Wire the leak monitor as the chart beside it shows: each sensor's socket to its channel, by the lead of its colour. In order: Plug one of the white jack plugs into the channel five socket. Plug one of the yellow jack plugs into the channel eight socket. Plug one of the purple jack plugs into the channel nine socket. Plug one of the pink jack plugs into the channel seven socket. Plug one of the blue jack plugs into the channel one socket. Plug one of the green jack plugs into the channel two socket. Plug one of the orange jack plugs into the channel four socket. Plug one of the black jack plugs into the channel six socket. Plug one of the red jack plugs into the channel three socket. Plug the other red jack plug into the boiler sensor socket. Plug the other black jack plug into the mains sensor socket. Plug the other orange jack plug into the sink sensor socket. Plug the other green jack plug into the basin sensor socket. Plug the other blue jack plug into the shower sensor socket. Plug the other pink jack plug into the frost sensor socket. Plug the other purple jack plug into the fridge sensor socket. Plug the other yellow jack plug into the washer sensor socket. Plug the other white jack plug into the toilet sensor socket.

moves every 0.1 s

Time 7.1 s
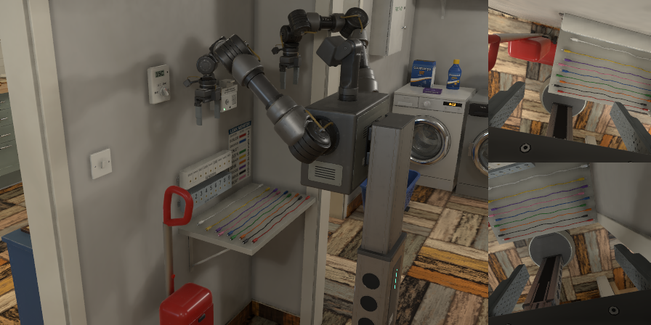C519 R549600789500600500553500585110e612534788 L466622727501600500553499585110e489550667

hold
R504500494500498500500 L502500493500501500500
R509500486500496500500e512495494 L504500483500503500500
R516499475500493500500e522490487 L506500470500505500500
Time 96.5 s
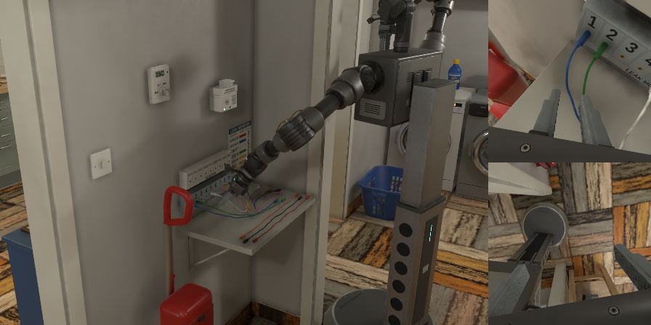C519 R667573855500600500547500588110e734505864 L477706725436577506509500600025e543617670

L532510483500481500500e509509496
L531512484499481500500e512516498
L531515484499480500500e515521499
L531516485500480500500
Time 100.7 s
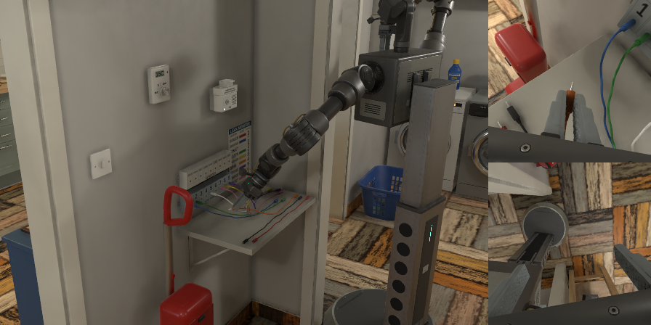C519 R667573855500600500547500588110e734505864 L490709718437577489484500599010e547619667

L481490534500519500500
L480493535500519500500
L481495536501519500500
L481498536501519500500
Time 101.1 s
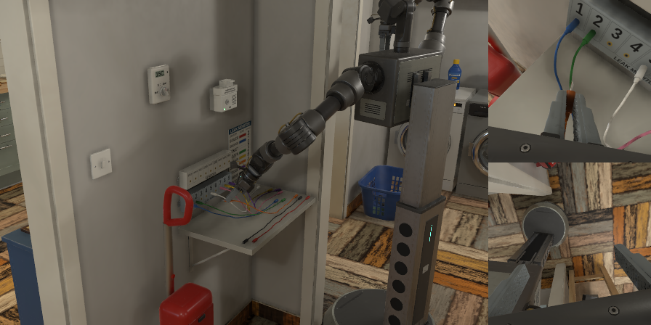C519 R667573855500600500547500589110e734505864 L481706734436577509514500599010e544620671

L481500535501520500500
L480503532500520500500
L478507528500519500500
L477511525500518500500
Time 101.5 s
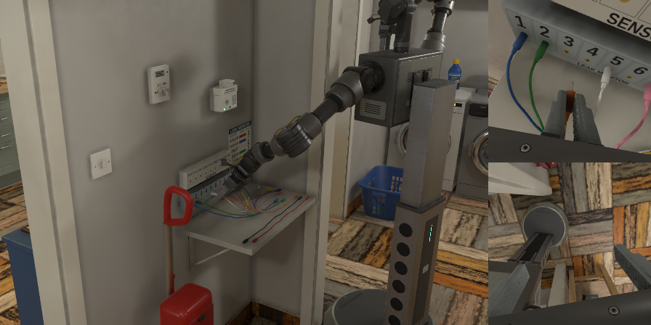C519 R667573855500600500547500589110e734505864 L474707745440577524537500593010e542625677

L479511519500516500500
L484510513500512500500
L491505507500507500500
hold
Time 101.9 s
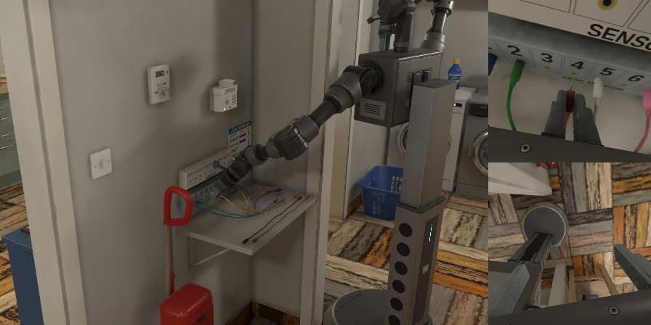C519 R667573855500600500547500589110e734505864 L467711752446577534553500585010e540629683

L501499500500500500500
hold
hold
hold
L496501501
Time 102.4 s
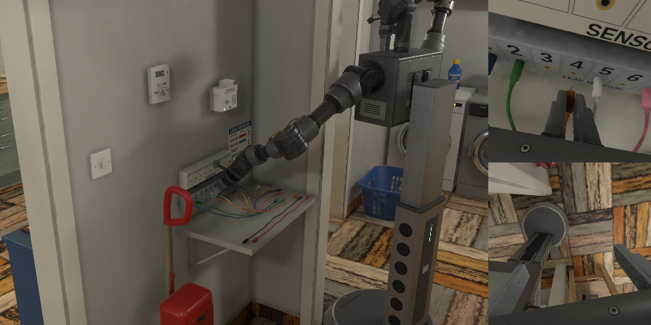C519 R667573855500600500547500588110e734505864 L467711752445577534553500585010e540629683

L493501503
L492500504
L493500505
L492500506
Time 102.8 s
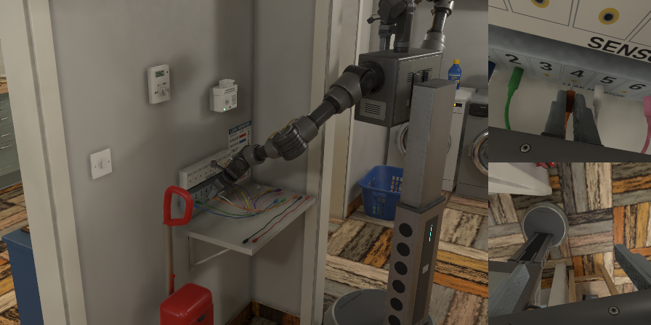C519 R667573855500600500547500588110e734505864 L464711753445577534553500585010e539630686

L490500506
L489499507
L488499507
L488499507
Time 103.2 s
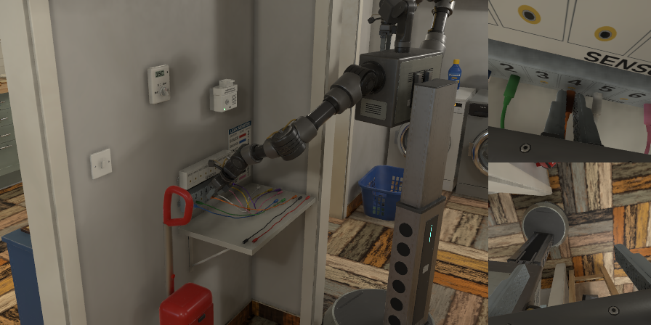C519 R668572855500600500546500589110e734505864 L462711754447578533553500585010e538631689

L487499507
L487499507
hold
L494499503
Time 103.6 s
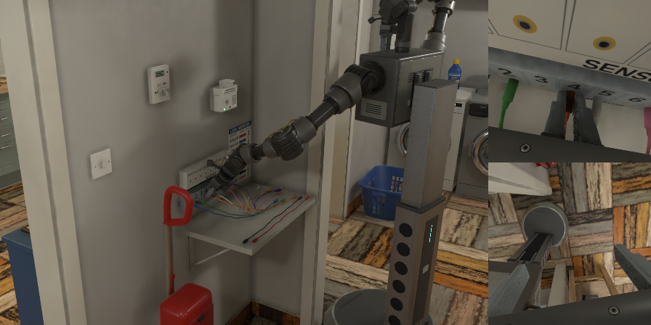C519 R668572855500600500546500589110e734505864 L462711755447578533553501585010e537632690

L498499501
L500499500
L501499499
hold
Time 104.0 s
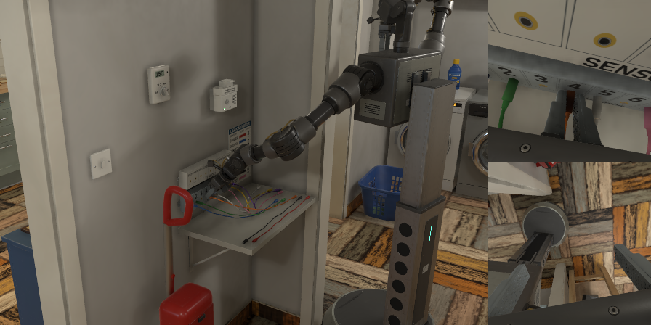C519 R667573855500600500547500588110e734505864 L462711755446577534553500585010e538631688

hold
R500500500 L501499500
L501499499
hold
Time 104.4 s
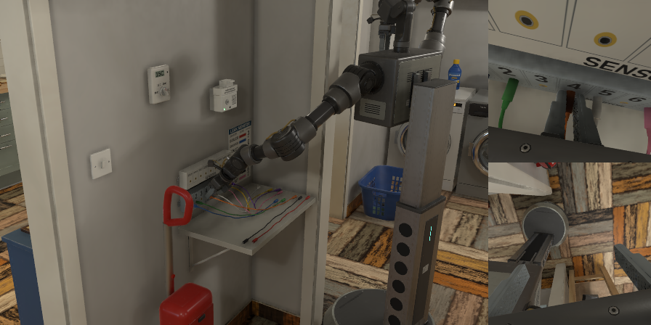C519 R666573855500600500547500588110e734505864 L462711755446577534553500585010e538632688

L501499499500500500511
hold
L501499500
hold
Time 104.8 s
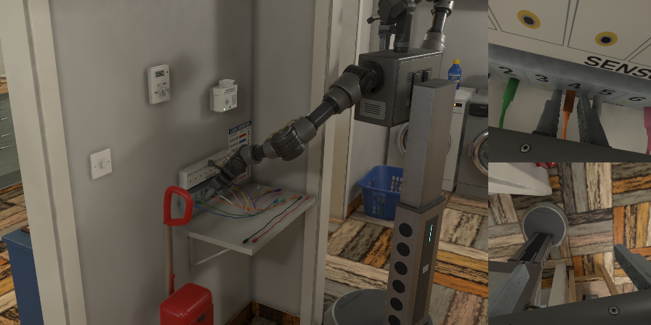C519 R667573855500600500547500588110e734505864 L462711755446577534553500585021e538631688

R501500500
hold
L504494497500499500500e499492493
L511485491500498500500e500482483
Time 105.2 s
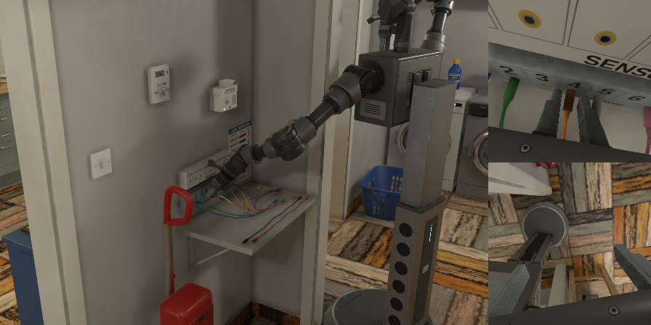C519 R667573855500600500547500589110e734505864 L462711754445577534553500585021e538631687

L520482479500494500500
L530489467500489500500
L537497459500486500503
L538500456500484500500
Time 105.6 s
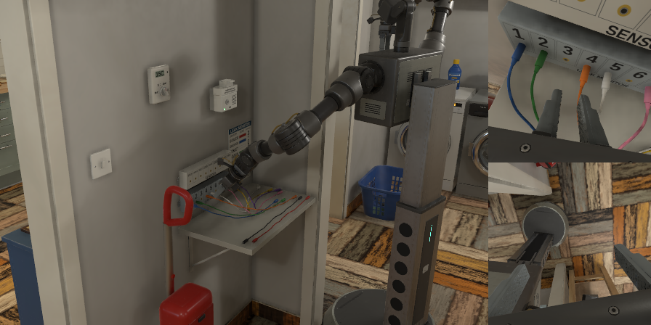C519 R667573855500600500547500589110e734505864 L473706743442577526541500591021e541621675

L538503456500483500500
L536505458500482500500e507480482
L535508460500480500500e507488487
L530510465500480500500e509497490
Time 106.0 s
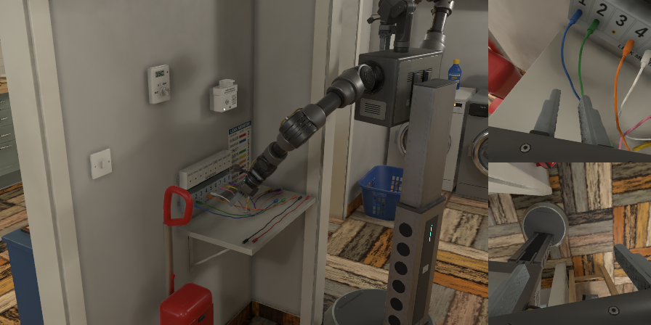C519 R667573855500600500547500588110e734505864 L487707725437577511517500599024e544612667

L527513468500481500500e511506493
L524514471500481500500
L524514473499481500500
L524515474499480500500
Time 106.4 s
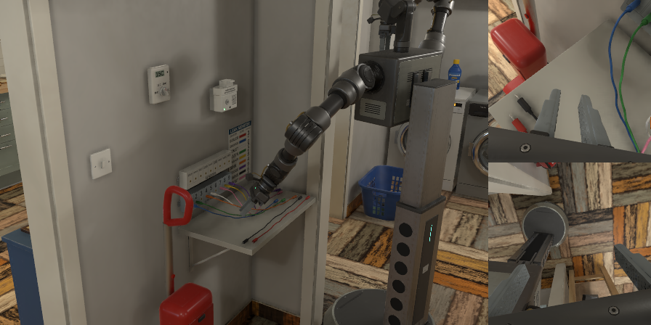C519 R667573855500600500547500588110e734505864 L496712714436577496493499600024e549616664

L522515474499480500500
L519516476500481500500
L513518479500481500500
L505521483500481500500
